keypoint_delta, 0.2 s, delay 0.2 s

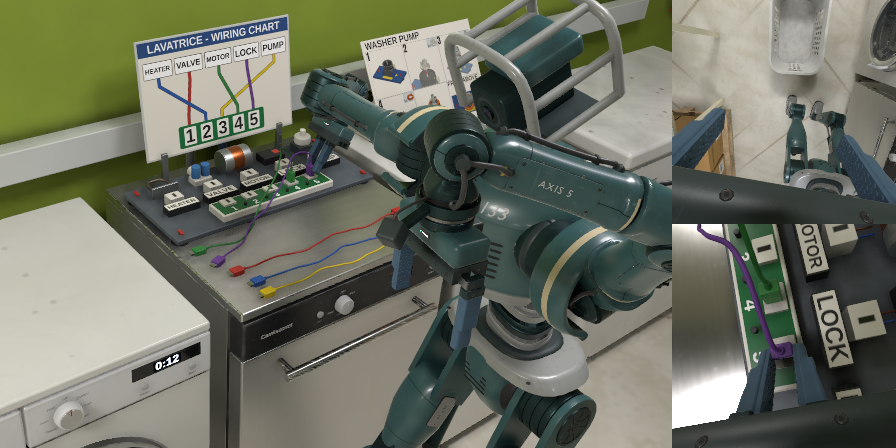R 22 1013 1899, -39 86 -32, -63 0 78, 19. L 155 604 806, 0 100 0, -49 0 87, 110. Base. Camera 1081, 4 53 85, 100 -8 0

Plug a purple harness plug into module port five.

R500498500507500491493500509 L500500499 B500500500
